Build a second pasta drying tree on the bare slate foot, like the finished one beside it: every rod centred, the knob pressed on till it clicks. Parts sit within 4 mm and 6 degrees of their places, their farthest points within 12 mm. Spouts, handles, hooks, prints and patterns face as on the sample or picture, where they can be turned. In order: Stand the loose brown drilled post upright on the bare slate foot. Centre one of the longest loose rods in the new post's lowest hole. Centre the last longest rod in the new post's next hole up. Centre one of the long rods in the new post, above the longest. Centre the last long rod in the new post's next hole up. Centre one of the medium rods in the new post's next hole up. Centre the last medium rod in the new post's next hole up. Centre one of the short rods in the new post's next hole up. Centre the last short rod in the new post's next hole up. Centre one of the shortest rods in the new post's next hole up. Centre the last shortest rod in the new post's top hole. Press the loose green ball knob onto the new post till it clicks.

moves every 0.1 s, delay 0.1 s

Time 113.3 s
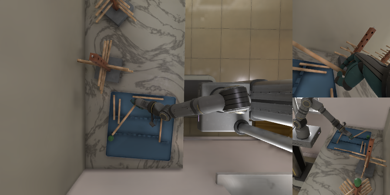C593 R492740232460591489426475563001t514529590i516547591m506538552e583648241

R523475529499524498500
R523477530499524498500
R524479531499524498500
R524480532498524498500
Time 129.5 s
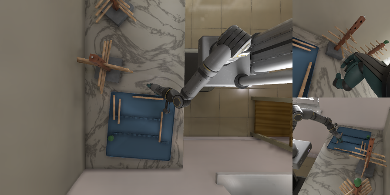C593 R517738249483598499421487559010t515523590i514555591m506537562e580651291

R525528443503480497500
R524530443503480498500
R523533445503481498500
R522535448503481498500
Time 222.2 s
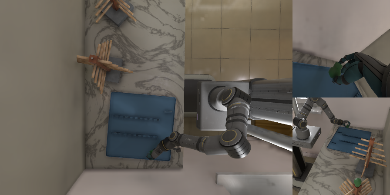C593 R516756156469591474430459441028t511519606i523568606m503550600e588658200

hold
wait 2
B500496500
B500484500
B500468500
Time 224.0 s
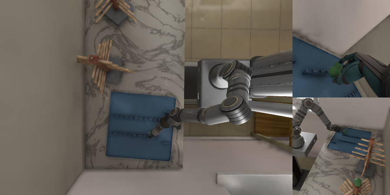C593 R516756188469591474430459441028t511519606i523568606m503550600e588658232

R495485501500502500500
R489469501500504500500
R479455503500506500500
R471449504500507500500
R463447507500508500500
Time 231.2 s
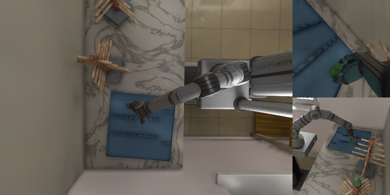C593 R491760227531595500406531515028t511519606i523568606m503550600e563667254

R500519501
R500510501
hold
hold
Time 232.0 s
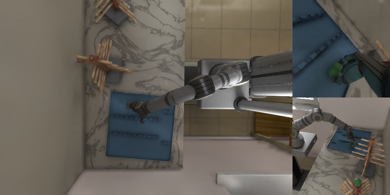C593 R491768227532595500406532515028t511519606i523568606m503550600e561672253

Rt500499500i500501500m500502500
Rt500499500i500502500m500503501
R500500501t500498500i500502500
Rt501493499i498505500m500509503
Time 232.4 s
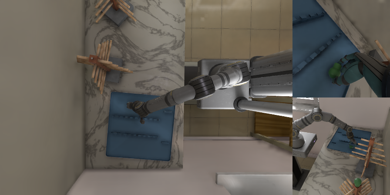C593 R491768227532595500406532515032t510517606i523570606m503553601e561672253

Rt502489498i497509499m500516503
Rt502488498i496511499m500519503
Rt501493499i497506499m500513502
Ri498501500
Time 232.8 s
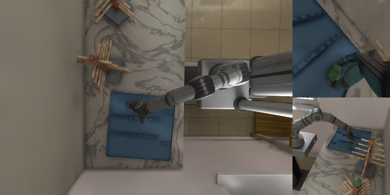C593 R491768227532595500406532515056t512506605i520580606m503570604e561672253

Ri499497500
R500497501i499496500
R500489501i499495500
R500479501i500496500
R500473501
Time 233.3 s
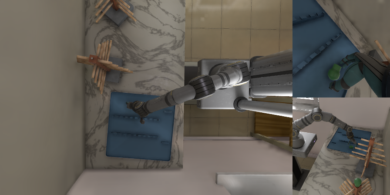C593 R491767227532595500406532515058t512504604i518576605m503573605e561671253

R500473501i500499500
R500481501
hold
hold
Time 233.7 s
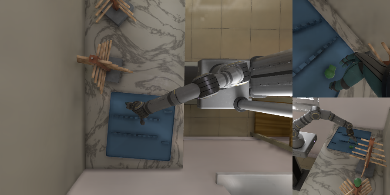C593 R491759227532595500406532515057t512504604i518574606m503573605e563667254

hold
R500498500501495501500t500503500i500498500m501499500
R500496500503490501500t501504500
R501493499504484502500t501510500i500494500m500496500
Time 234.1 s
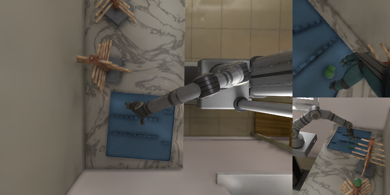C593 R491758227532595502406531513055t512506604i518573606m503573605e564667254

R501492499505481503500t500502500i500499500m500499500
R501491499506479504500t500498500
R501492499506479504500
R502492499506478504500e504492507
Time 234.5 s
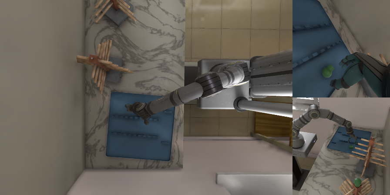C593 R491755227526595514404528493050t513509605i518571606m504571605e565665255

R502491499505478505500t500499500
R502491500505478505500
R502491500505479505500
R502492500504479505500
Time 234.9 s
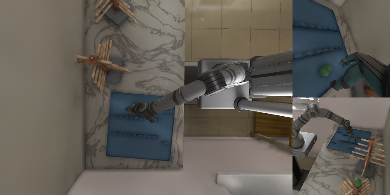C593 R492753226515595526408523470052t513507604i518571606m504571605e567662257

R502492500504479506500
R503491500503478506500
R503491500503478507500
R503492501503478507500
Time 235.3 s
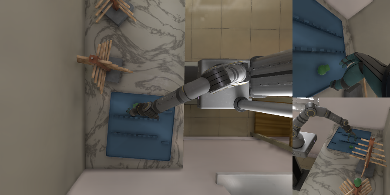C593 R492750226501594533417519448052t513507604i518571606m504571605e569658259

R503492501503478507500
R504494501502479507500
R505497501501479507500
R505501501501479506500
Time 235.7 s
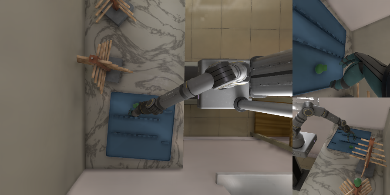C593 R493747226484593534432515428052t513507604i518571606m504571605e572655263

R504505501500478506500
R503508501500478507500
R502509502499478507500
R502509502499478507500
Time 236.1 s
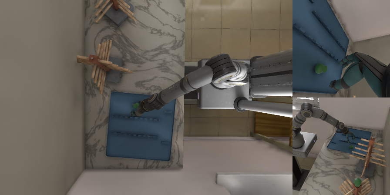C593 R494749226468590528452510413052t513507604i518571606m504571605e572655269

R502509502499478507500
R502508502498479507500
R502508502497479506500
R502508502497479506500
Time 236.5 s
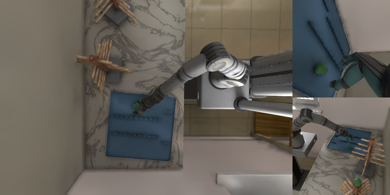C593 R494752226455588517476506403052t513507604i518571606m504571605e568659281

R501507503497479506500
R500506502497481506500
R500505502496484505500
R500504502497488504500
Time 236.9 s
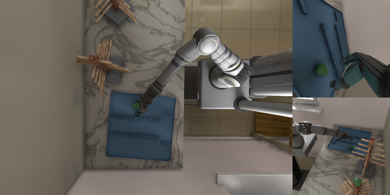C593 R494755226446584502499502400052t513507604i518571606m504571605e565673299

R500503502498491503500
R500502501499494502500
R500501501499496501500
R500501500
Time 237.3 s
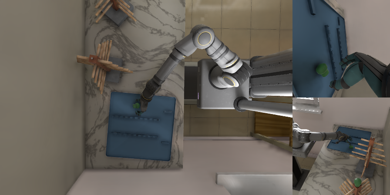C593 R494756226444582494510500400052t513507604i518571606m504571605e565684307

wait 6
R500500500
hold
R500500500500499500500
hold
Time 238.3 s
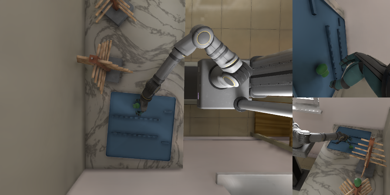C593 R494756226444582493511499401052t513507604i518571606m504571605e565686308

hold
hold
R501510500500498500500
R501520499500496499500
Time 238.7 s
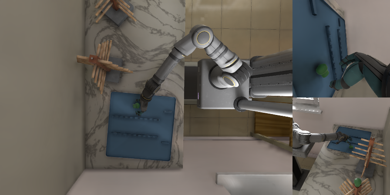C593 R494756226444582493512499401052t513507604i518571606m504571605e565687309

R501530500501496499500
R500533500
R501531500
R500525500500499500500
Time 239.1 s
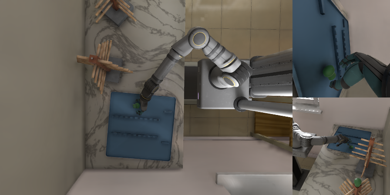C593 R494765226445583491516500401052t513507604i518571606m504571605e563694309

R500515500
hold
hold
hold
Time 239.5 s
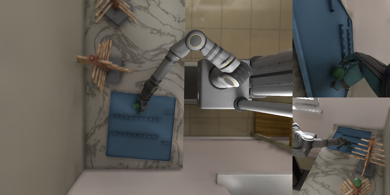C593 R494771226445583491517500401052t513507604i518571606m504571605e562698308

Rt501507500i500494500m500494500
Rt501514501i501493501m499495502
Rt501516500i502489499m499490498
Rt502516499i501489499m500490498
Rt502517497i500489498m500490497
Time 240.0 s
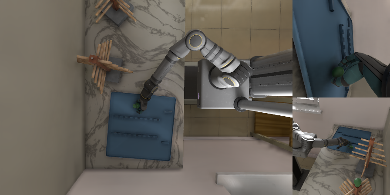C593 R494771226445583491517500401034t514518605i519564606m503565606e562698308

Rt501516497i499490498m501490497
Rt500517497i499490498m501490497
Rt499517497
Rt498517497
